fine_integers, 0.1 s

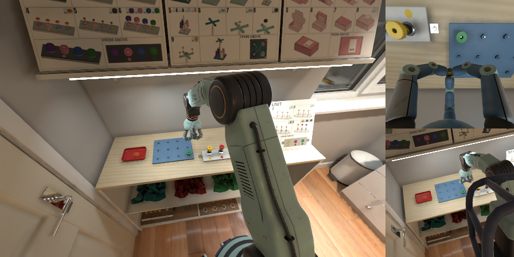R 550 -54 94, 1 1 -100, 72 69 1, 10, tips 0 -13 132, 11 6 132, -11 6 132. Base. Head -25 42. Camera 48 175 666, 67 -31 -67, -42 -91 0
54972,-5431,9412,12339,28798,168,966,0,-1321,13210,1129,649,13209,-1074,590,13175,0,0,0,-4349,7320

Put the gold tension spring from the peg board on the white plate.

52436,-9217,10112,12345,28834,144,0,0,-1034,13042,698,388,12928,-750,441,12920,-2,-8,0,-4345,7320
